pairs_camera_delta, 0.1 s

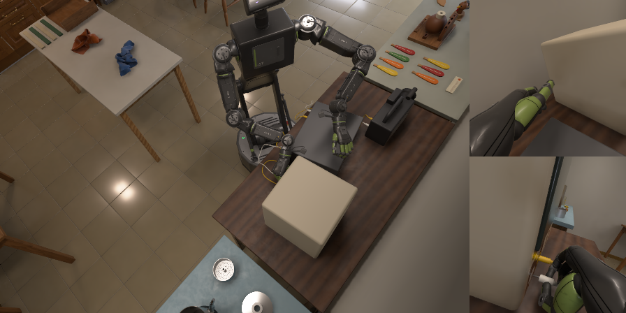R 265 137 1580, 28 80 53, -68 56 -48, 1, tips 18 34 106, 19 56 107, 6 45 62, -10 43 56, -22 42 50. L 481 -19 1480, -16 77 61, -36 -63 69, 0, tips 64 -96 80, 23 -80 104, 5 -84 111, -13 -78 106, -32 -68 91. Base. Camera 1501, -14 -48 -87

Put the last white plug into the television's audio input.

R: position x=+2 y=+2 z=-1 grip=-1 thumb thumb_x=+2 thumb_y=+13 thumb_z=-6 index index_x=+3 index_y=-13 index_z=-8 middle middle_x=+0 middle_y=+0 middle_z=+0 ring ring_x=+0 ring_y=+0 ring_z=+0 little little_x=+0 little_y=+0 little_z=+0 | L: position x=+0 y=+0 z=+0 thumb thumb_x=+0 thumb_y=+0 thumb_z=+0 index index_x=+0 index_y=+0 index_z=+0 middle middle_x=+0 middle_y=+0 middle_z=+0 ring ring_x=+0 ring_y=+0 ring_z=+0 little little_x=+0 little_y=+0 little_z=+0 | base forward=+0 left=+0 turn_left=+0.0
